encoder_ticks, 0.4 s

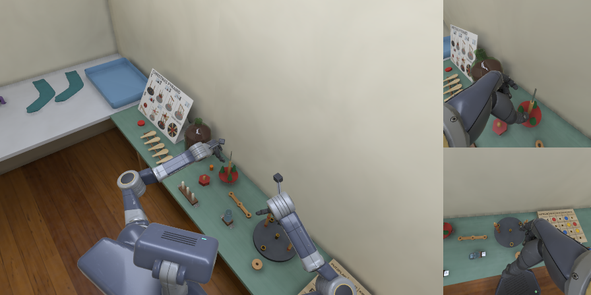R joints 27 101 -55 93 78 -114 116, 483 -75 342, 3 48 -87, 67 -66 -34, 72, tips 15 -12 123, 16 105 124, 6 44 75, -10 40 66, -21 39 60. L joints 49 85 -76 74 53 -59 85, 700 306 223, 41 -39 -82, -71 -71 -2, 41, tips 15 -8 125, 16 -83 125, 6 -43 75, -10 -40 66, -22 -39 60. Torso joints 490. Base. Camera -125 -198 1304, 58 36 -73, 58 -81 6
2356,3199,1422,3111,2941,749,3373,72,15,-12,123,16,105,124,6,44,75,-10,40,66,-21,39,60,2607,3015,1182,2887,2655,1371,3012,41,15,-8,125,16,-83,125,6,-43,75,-10,-40,66,-22,-39,60,490,0,0,2048

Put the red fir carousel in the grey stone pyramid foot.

2355,3200,1423,3111,2942,748,3373,72,15,-12,123,15,106,124,6,43,75,-10,40,67,-21,39,60,2559,2960,1147,2829,2593,1433,3037,20,15,-24,125,16,-71,125,6,-43,75,-10,-40,66,-21,-39,60,489,0,0,2048
